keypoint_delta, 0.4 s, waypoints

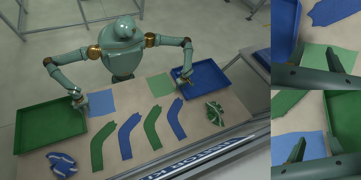R -361 964 298, 14 91 -39, -94 0 -34, 50. L 441 961 525, 5 99 -16, -94 0 -33, 50. Base. Camera 1094, 4 89 46, 100 -4 0

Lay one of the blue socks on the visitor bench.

R500547499499501501499501501 L501549500501500500501500500
